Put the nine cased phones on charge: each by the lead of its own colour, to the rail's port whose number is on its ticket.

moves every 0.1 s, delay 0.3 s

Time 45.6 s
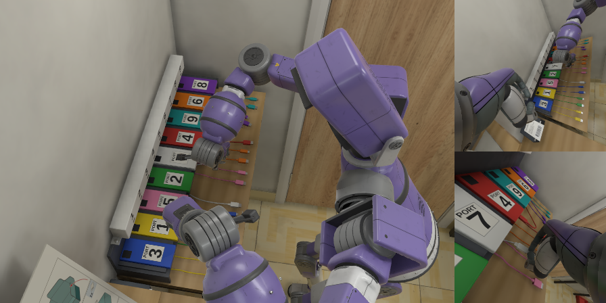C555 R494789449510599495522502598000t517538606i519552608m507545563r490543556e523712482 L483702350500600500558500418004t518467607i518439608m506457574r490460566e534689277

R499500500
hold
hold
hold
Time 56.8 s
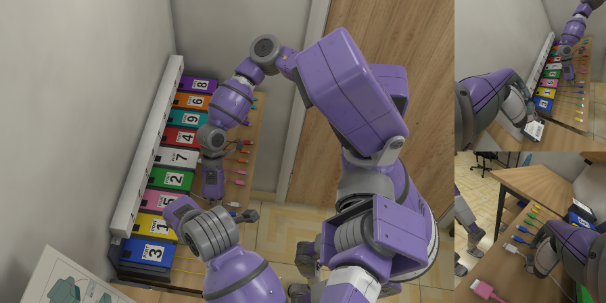C555 R497796419513599503487505401004t518533606i518562607m506543574r490540566e532713493 L483702350500600500558500418004t518467607i518439608m506457574r490460566e535688277

hold
R501501500
R503503501
R507506503
R510509503500500499500
R508512503
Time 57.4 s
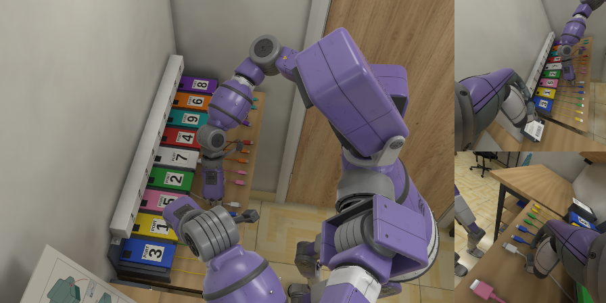C555 R497797419513599503487505401004t518533606i518562607m506543574r490540566e532714493 L483702350500600500558500418004t518467607i518439608m506457574r490460566e535688277

R505512502
R503508501
R503505500
R504503499e499498500
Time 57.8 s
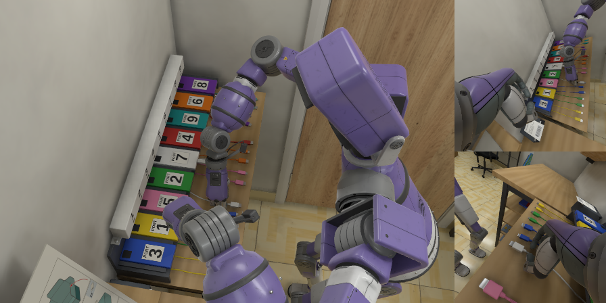C555 R500801420514599503487505401004t518533606i518562607m506543574r490540566e533716494 L483702350500600500558500418004t518467607i518439608m506457574r490460566e535688277

R504502499e499497501
hold
R501500500
hold
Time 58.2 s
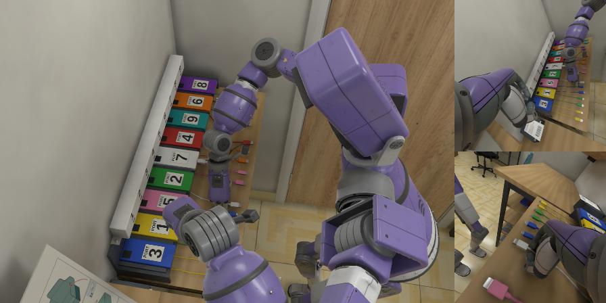C555 R502803420514599503487505401004t518533606i518562607m506543574r490540566e533716493 L483702350500600500558500418004t518467607i518439608m506457574r490460566e534689277

hold
hold
hold
R500501500
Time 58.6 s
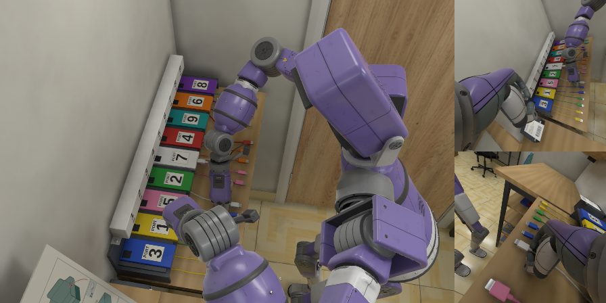C555 R502803420514599503487505401004t518533606i518562607m506543574r490540566e533716494 L483702350500600500558500418004t518467607i518439608m506457574r490460566e534689277

R500502500
R501503500
R501504501i499500501
hold
Rt500501499i500499500r500500499
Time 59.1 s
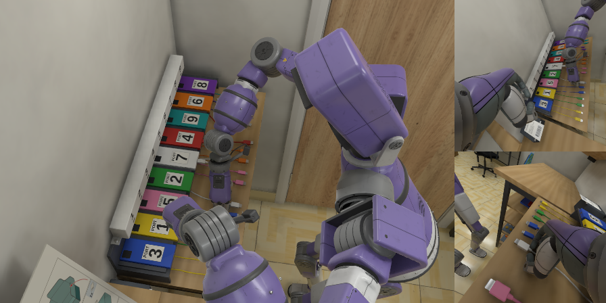C555 R502803420514599503487505401004t518533606i518561607m506543574r490540566e533716494 L483702350500600500558500418004t518467607i518439608m506457574r490460566e534689277

Rt500504498i500497499m500500498r500500497
R500504501500501500500t501506497i501495498m501500497
R501503501t500498501i500501502m500501501r500500501
Ri499503503m500500502
Ri499504504
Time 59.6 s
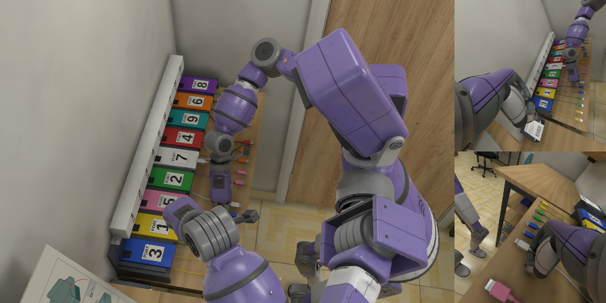C555 R502803420514599503487505401002t518535605i518560606m506543573r490540565e533717494 L483702350500600500558500418004t518467607i518439608m506457574r490460566e534689277

Rt500500501i500500503m500500501
Rt500503501i500497502
R501502500
Rt500504500i500496501
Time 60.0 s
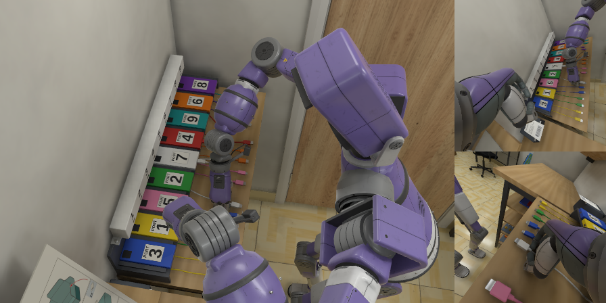C555 R502803420514599503486504401002t518534606i519559606m506543574r490540566e533717494 L483702350500600500558500418004t518467607i518439608m506457574r490460566e534689277

Ri500496501
R500502501t500502500i500496501
Rt500502500i500501500
Rt500501499i500498499r500500499
